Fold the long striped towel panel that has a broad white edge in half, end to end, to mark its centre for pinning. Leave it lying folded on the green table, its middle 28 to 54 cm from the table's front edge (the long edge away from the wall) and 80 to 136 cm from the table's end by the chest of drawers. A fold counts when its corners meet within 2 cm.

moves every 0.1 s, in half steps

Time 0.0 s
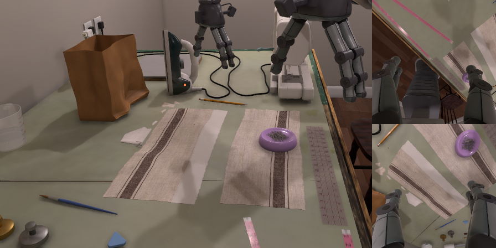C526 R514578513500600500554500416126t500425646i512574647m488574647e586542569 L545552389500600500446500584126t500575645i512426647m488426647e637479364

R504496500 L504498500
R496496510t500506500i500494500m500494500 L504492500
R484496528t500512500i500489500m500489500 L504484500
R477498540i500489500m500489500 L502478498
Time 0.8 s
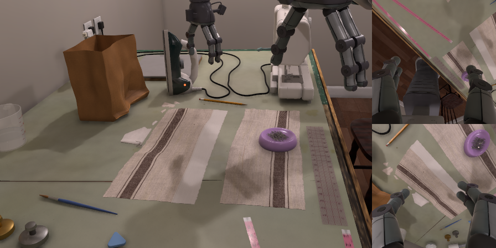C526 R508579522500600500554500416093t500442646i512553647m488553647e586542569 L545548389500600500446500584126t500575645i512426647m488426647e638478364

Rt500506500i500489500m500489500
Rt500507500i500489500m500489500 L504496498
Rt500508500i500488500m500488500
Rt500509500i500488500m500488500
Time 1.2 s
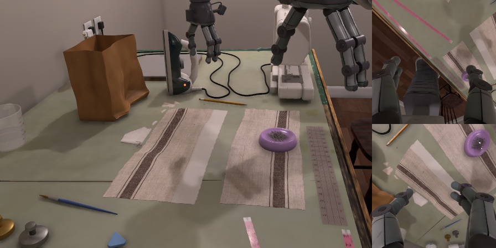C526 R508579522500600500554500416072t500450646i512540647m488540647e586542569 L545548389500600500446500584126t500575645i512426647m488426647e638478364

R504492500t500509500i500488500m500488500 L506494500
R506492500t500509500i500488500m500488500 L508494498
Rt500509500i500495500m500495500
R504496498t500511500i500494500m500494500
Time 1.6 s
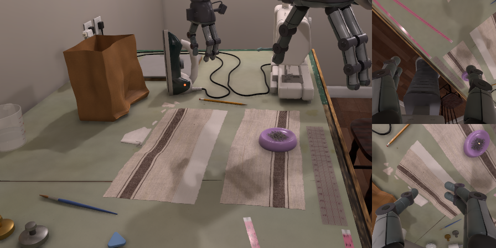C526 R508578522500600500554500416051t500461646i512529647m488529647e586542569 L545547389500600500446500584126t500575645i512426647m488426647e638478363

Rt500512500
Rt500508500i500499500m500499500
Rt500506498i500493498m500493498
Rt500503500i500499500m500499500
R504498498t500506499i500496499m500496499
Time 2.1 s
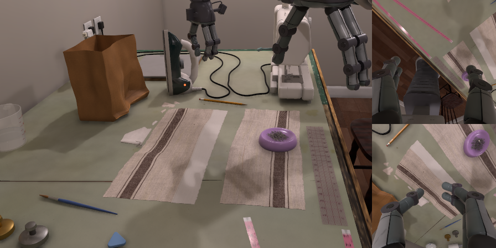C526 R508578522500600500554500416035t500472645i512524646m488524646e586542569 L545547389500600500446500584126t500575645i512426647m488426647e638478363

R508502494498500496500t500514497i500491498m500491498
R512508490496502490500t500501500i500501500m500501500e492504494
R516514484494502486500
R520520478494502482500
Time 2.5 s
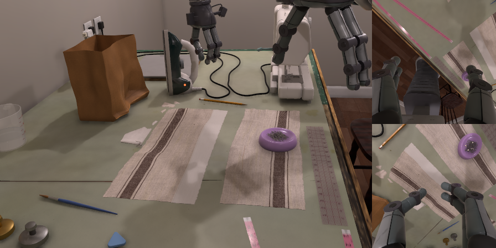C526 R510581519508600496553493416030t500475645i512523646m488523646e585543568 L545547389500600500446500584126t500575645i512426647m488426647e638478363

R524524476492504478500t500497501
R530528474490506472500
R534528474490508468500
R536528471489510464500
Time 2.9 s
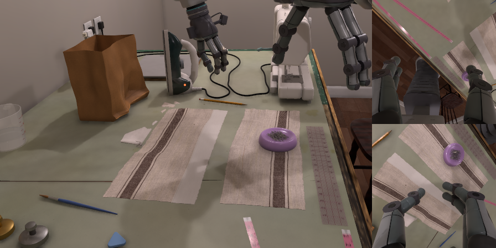C526 R516587513528595489546476414034t500474645i512524646m488524646e582541567 L545547389500600500446500584126t500575645i512426647m488426647e638478363

R538526471489512460500
R538526473489514458500
R536522477491518456500
R534518482491524454500
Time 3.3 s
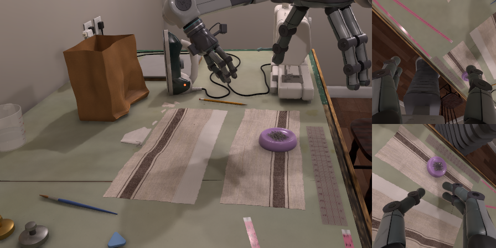C526 R524593508554581478525459412034t500474645i512524646m488524646e577539564 L545547389500600500446500584126t500575645i512426647m488426647e638478363

R528512488493528454500
R518508496497530454500
R510504502499532454500e472488480
R500500506501536456500e476486480
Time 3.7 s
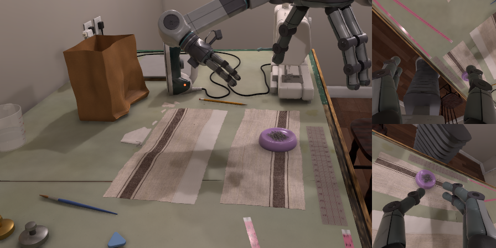C526 R527594507571559461490454412034t500474645i512524646m488524646e573537560 L545547389500600500446500584126t500575645i512426647m488426647e638478363

R490496514501538464500e474466476 Le492506504
R478498522504536472500e474460476 L504498500
R464492533506540480500e474452474 Le494508504
R453492545508542488500e478448470
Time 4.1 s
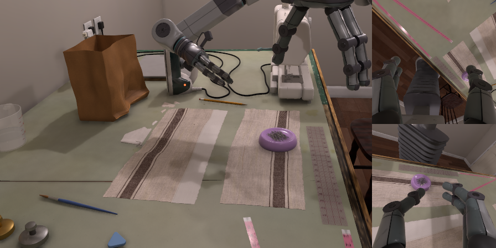C526 R521594511568547444459461417034t500474645i512524646m488524646e569531557 L545547389500600500446500584126t500575645i512426647m488426647e638478363

R451492551508536498500e482456474
R453490553510530508500e480460474
R445486559512522522500e484452472
R441488563515504546500e486444472
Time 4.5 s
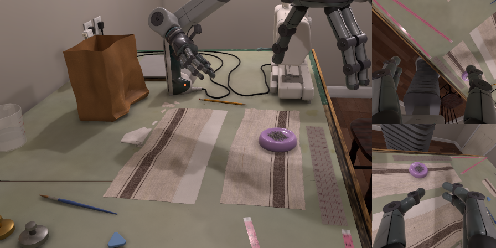C526 R508593523551558436449461424034t500474645i512524646m488524646e566522552 L545547389500600500446500584126t500575645i512426647m488426647e638478364

R445494561517480562500e494444474
R453496559519462566500e496452478
R457496559521454562500e500456480
R461490559521452556500e502458482
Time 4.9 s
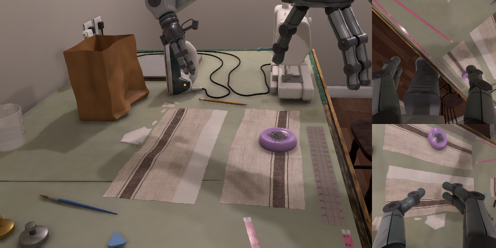C526 R496593536532584457491458410034t500474645i512524646m488524646e566510548 L545547389500600500446500584126t500575645i512426647m488426647e638478364

R463482559521450550500e504462484
R465478559523452544500e506466486
R467470556523454538500e506468486
R473470552522458532500e506474488
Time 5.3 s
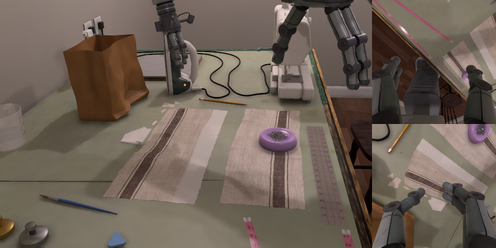C526 R488589549516597480533476409034t500474645i512524646m488524646e568501546 L545547389500600500446500584126t500575645i512426647m488426647e638478364

R477468548520462528500e504476490
R479468544518466522500e506480490
R485472538516472518500e502486494
R488476532514476514500e502490494
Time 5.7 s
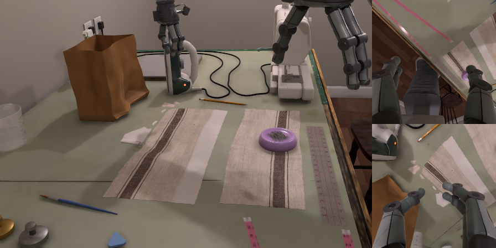C526 R483584559504600495556494418034t500474645i512524646m488524646e570496544 L545547389500600500446500584126t500575645i512426647m488426647e638478364

R492480524512482510500
R496482514508488506500
R500490506
hold
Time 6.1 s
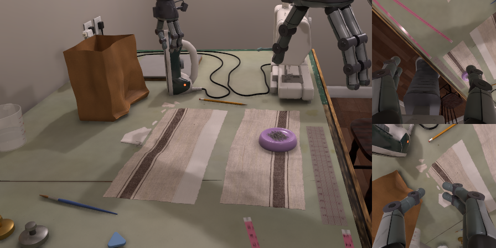C526 R482582562501600500562500422034t500474645i512524646m488524646e571494544 L545547389500600500446500584126t500575645i512426647m488426647e638478364

hold
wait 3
R504498500 L504500498
R504506500e494516500 L502508498e486530478
R502518498e494530502 L502522498e479556456
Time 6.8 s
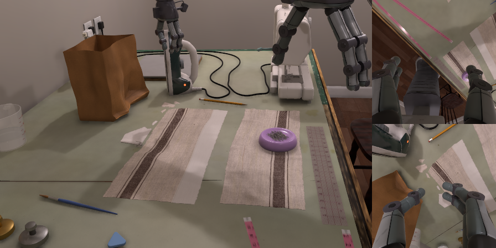C526 R482582562500600500562500422034t500474645i512524646m488524646e571495544 L545548389500600500446500584126t500575645i512426647m488426647e638479362

R502534496502500500500e494546502 L502538498e475576448
R502542498e492554502 L500546498502500500500e475584450
R502550500e492558502 L500554498e473590450
R502554500500500500500e490558502 L502556498e471590454
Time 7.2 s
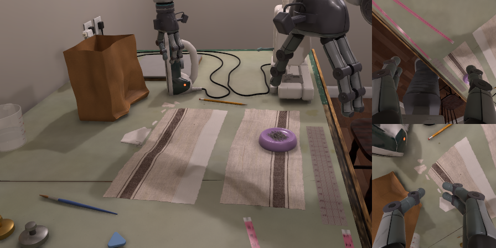C526 R481592562501600501562500422034t500474645i512524646m488524646e571505545 L544559388501600501446500584126t500575645i512426647m488426647e634496350

R504548500e490552498 L504546500500500500500e473580464
R506540500e490550496 L506542500e476576470
R504540500500500500500e490550496 L504542500e476576472
R504538498e490550496 L504540500e476572476
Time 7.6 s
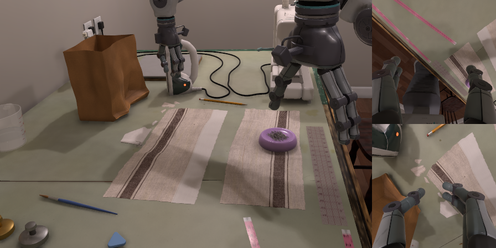C526 R481603562501600501562500422034t500474645i512524646m488524646e570514544 L544569388501600501446500584126t500575645i512426647m488426647e630512341

R504540500e490550494 L502544500e474574476
R504540500e490550492 L504542500e474576476
R504538500e490550492 L504540500e474574476
R502536498e490550492 L504538500e474572480
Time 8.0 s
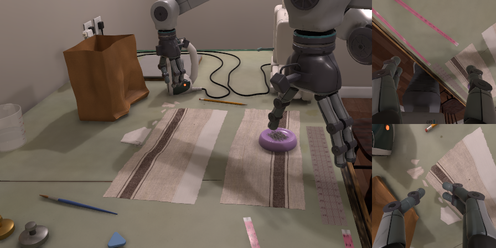C526 R481613562501600501562500422034t500474645i512524646m488524646e570523543 L544579388501600501446500584126t500575645i512426647m488426647e626527335

R504542500e490552492 L504542500e476568482
R504538500e490550492 L504538500e484548490
R504532500e492548492 L504532500e490528498
R506530500e494546490 L506530502e494518502
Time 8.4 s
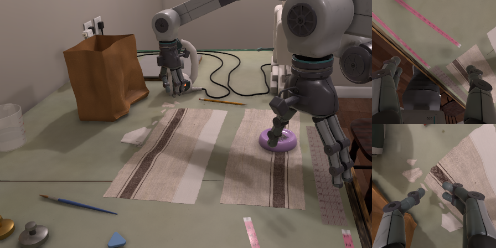C526 R481622562501600501562500422034t500474645i512524646m488524646e570533542 L544588388501600501446500584126t500575645i512426647m488426647e623537332

R506524500e494544490 L508522502e496518504
R504512502498500502500e496536492 L508512502e496516504
R504498500e498520496 L506498502498500502500
hold
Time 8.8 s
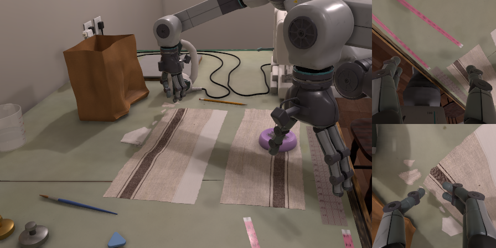C526 R481625562500600500562500422034t500474645i512524646m488524646e571539540 L545591388500600500446500584126t500575645i512426647m488426647e624539332

hold
hold
hold
R500502498
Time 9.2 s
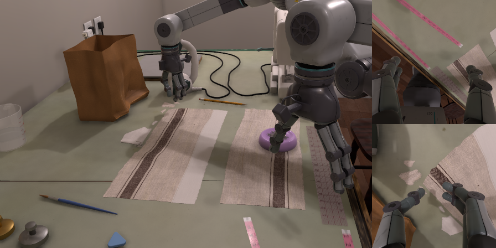C526 R482625562500600500562500422034t500474645i512524646m488524646e571539541 L545591389500600500446500584126t500575645i512426647m488426647e624539332

R502514498
R504530496
R504542496 L504498500
R502544496
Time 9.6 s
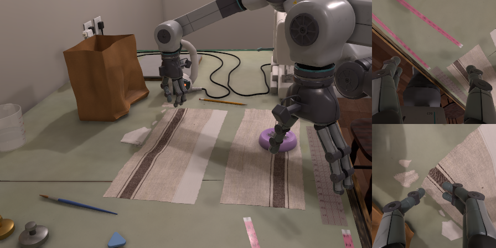C526 R482631561500600500562500422034t500474645i512524646m488524646e570541542 L545591389500600500446500584126t500575645i512426647m488426647e624539332

R502538494502500500500
R502532494
R502516498
R504508500m500501501
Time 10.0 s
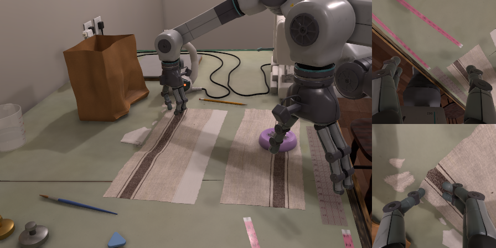C526 R481637561500600500562500422033t500474645i512524646m488524646e568543542 L545591389500600500446500584126t500575645i512426647m488426647e624539332

Ri500501501
R502506500
hold
Ri500502501m500502501
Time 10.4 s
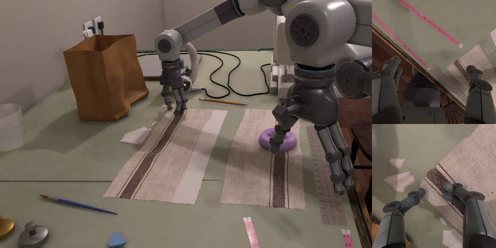C526 R481637561500600500562500422033t500474645i512525646m488525646e568543542 L545591389500600500446500584126t500575645i512426647m488426647e624539332

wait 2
R504506498t500505500i500496501m500496501
R506504496i500496500
R508504494i500495500
R508504494t500505500i500495500m500495500
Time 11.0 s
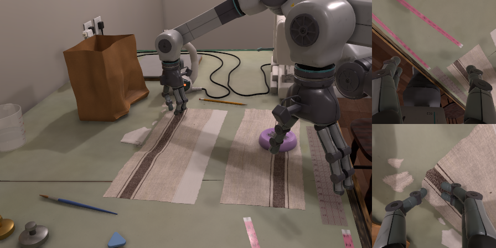C526 R482637560500600500562500422026t500478645i512521646m488521646e568543542 L545591389500600500446500584126t500575645i512426647m488426647e624539332

R508502496t500505500i500496500m500496500
R508502494t500505500i500496500m500496500
R508502494t500505500i500496500m500496500
R508502494t500505500i500496501m500496501
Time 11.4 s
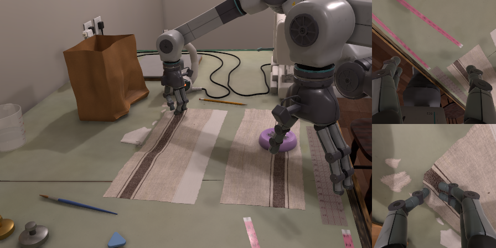C526 R483637559500600501562501422017t500482646i512516646m488516646e569541542 L545591389500600500446500584126t500575645i512426647m488426647e624539332

R508502494t500505500i500496501m500497501
R508502494t500505500i500496501m500496501
R508502494t500505500i500495500m500496500
R508502494t500505500i500495500m500496500
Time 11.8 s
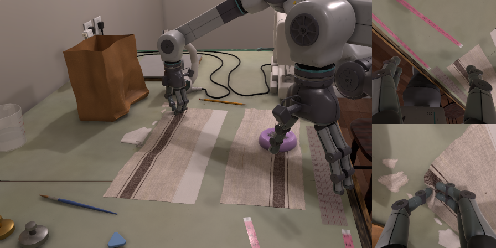C526 R484637558500600501562500422006t500488646i512511646m488511646e570541542 L545591389500600500446500584126t500575645i512426647m488426647e624539332

R508504496t500505500i500495500m500496500
Rt500505500i500496500m500496500
R506502498t500505500i500496500m500496500
Rt500506499i500495500m500496500
Rt500507499i500494500m500495500
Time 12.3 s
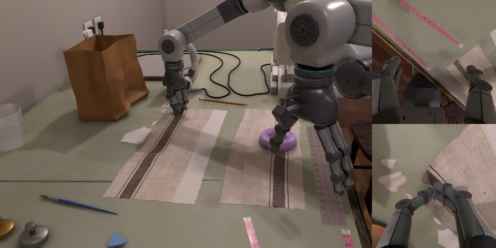C526 R484637557500600501562501422000t500491647i512507647m488508647e570540541 L545591389500600500446500584126t500575645i512426647m488426647e624539332

Rt500502499m500494500
Ri500498499m500493499
Rt500508497i500494498m500495498
Rt500514494i500491496m500493496
Rt500518492i500487494m500490494
Rt500519491m500488494
R506500492500506500500
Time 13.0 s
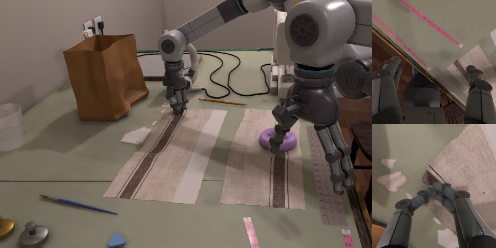C526 R484637557500600501562501422000t500491647i512506648m488506647e570540541 L545591389500600500446500584126t500575645i512426647m488426647e624539332

R512492478498516498500
R515486462498526498500
R519480454500534500500 L504496498
R521482450500538500500
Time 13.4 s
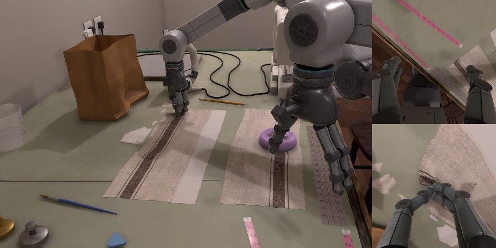C526 R486635551501600500548500412000t500491647i512506648m488506647e572535538 L545591389500600500446500584126t500575645i512426647m488426647e624539332

R521488450500538500500
R521496454500538500500
R521498456500538500500e504488490
R523498456498538500500e508496500
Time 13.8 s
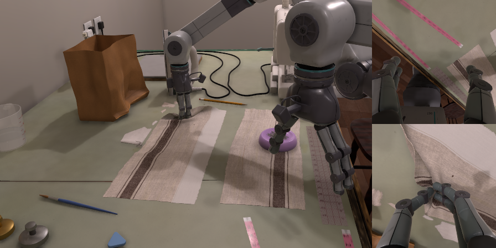C526 R490635540501600500521500402000t500491647i512506648m488506647e574529533 L545591389500600500446500584126t500575645i512426647m488426647e624539332

R523496452498538500500e508496500
R525498444500536500500e506494498
R525498432500536500500e506496502
R525498428500534500500e502502504
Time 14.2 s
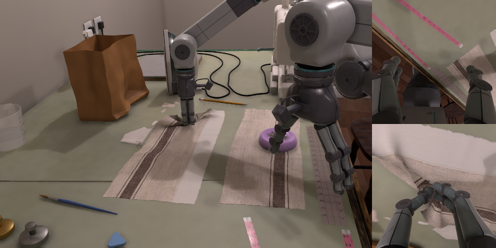C526 R495635528500600500494500400000t500491647i512506648m488506647e577527533 L545591389500600500446500584126t500575645i512426647m488426647e624539332

R523498426500530500500e498508506
R519500424500528500500e492512506
R513500424500528500500t500516492e484514506
R509498422500530500500e476518506
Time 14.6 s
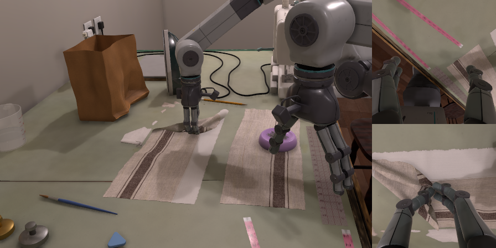C526 R498635512500600500473500404000t500493646i512505647m488506647e578528535 L545591389500600500446500584126t500575645i512426647m488426647e624539332

R503498422500530500500e468522504
R497498424498528500500e462520495
R491496432498526500500e460508481
R493496450500518500500
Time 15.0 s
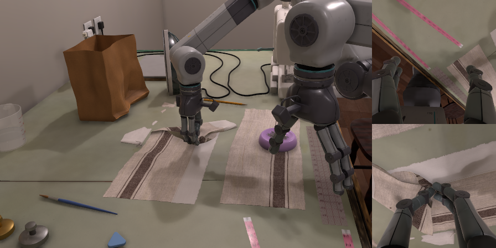C526 R497636497500600500454500411000t500493646i512505647m488506647e572531534 L545591389500600500446500584126t500575645i512426647m488426647e624539332

R498496476500508500500
hold
hold
hold
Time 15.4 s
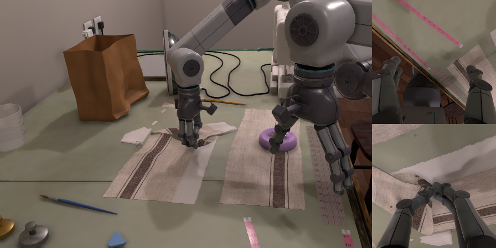C526 R496635494501600500451500413000t500493646i512505647m488506647e570530532 L545591389500600500446500584126t500575645i512426647m488426647e624539332

R504496500
hold
hold
hold
R508494482500502500500e488510502
